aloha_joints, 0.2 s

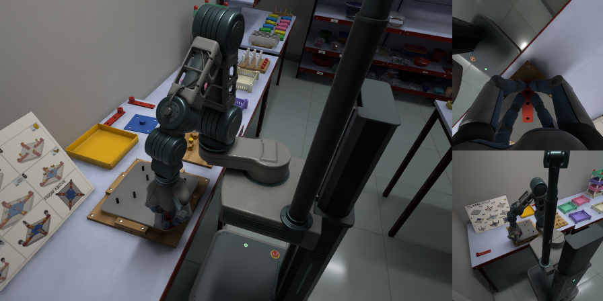R joints -11 -68 0 142 2 39 78, 276 262 71, 2 -2 -100, 100 0 2, 18, tips 0 -18 156, 19 0 157, 0 19 157, -18 0 157. Torso joints 592. Base. Camera 27 728 754, 18 -75 -63, -95 -29 9
[-0.186, -1.195, -0.006, 2.479, 0.031, 0.680, 1.365, 0.11, 0.000, -0.018, 0.156, 0.019, 0.000, 0.157, 0.000, 0.019, 0.157, -0.018, 0.000, 0.157, 0.592, 0.000, 0.000, 0.000]

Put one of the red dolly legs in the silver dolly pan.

[-0.108, -1.293, 0.052, 2.437, 0.031, 0.664, 1.384, 0.02, 0.000, 0.008, 0.139, -0.019, 0.000, 0.128, 0.000, -0.021, 0.126, 0.022, 0.000, 0.127, 0.593, 0.000, 0.000, 0.000]
